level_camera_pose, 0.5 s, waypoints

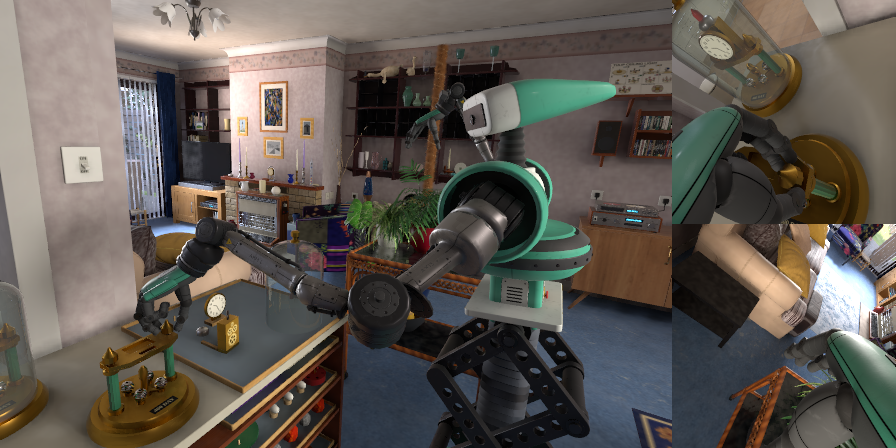R 326 10 1416, 1 100 1, -85 1 52, 96, tips 15 -12 123, 21 106 124, 4 106 125, -13 107 122, -28 104 102. L -321 372 669, 0 100 0, 99 0 14, 24, tips 16 -27 124, 23 -66 125, 6 -66 125, -10 -40 63, -21 -39 58. Base. Camera 1332, 1 22 97, 100 -4 0
R582502604501600501415501552096t500500500i500500500m500500500r500500500l500500500 L420593417500600500599500514024t500500500i500500500m500500500r500500500l500500500 B500500500

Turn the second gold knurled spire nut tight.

R581502604 L420593417500600500547500588016t499496501i500504501m500505501r500500502l500500502
